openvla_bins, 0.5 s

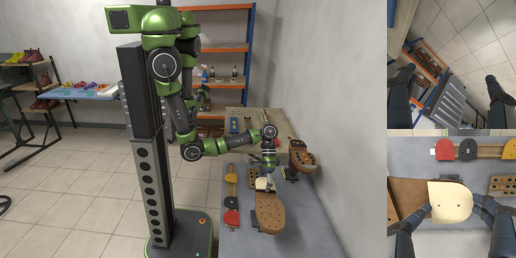R 334 248 964, 4 87 48, 7 -48 87, 73, tips 0 -45 145, 12 45 146, -12 44 146. L 45 -125 1681, 9 54 84, -78 56 -28, 126, tips 0 75 145, 12 -74 147, -12 -74 147. Base. Camera 1703, -3 -88 -48

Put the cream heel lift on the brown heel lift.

128 129 129 128 128 128 119 128 103 134 128 149 132 128 148 131 128 128 128 128 128 128 255 128 128 128 128 128 128 128 128 128 128 128 128
